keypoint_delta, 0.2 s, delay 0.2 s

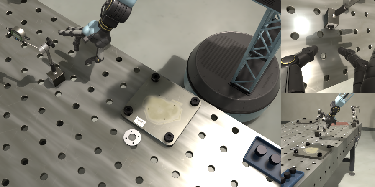R -203 1187 868, -54 83 -14, -65 -31 69, 50, tips 0 -38 176, 30 122 159, 0 36 178, -30 122 160. Camera 1298, 3 87 50, 100 -3 0

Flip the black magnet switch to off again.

R518482517509503492495499506t500495500i500504496m500504500r500503497
